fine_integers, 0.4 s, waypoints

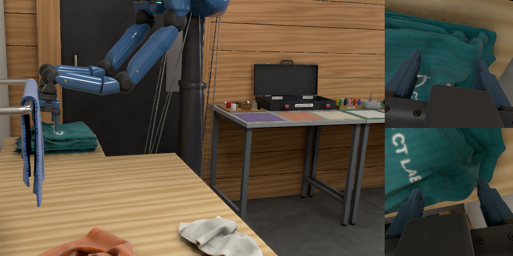R 644 -13 916, 12 0 -99, 99 -4 12, 77. L 653 179 915, 12 0 -99, 99 -5 12, 76. Base. Camera 844 2135 1384, -40 -88 -23, -91 41 4
64384,-1277,91578,22082,21128,1315,7654,65253,17903,91522,22108,21091,1289,7601,0,0,0

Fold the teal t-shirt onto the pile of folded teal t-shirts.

64317,-1306,89992,22080,21126,1318,7595,65284,17911,89963,22109,21092,1286,7601,-2,5,0
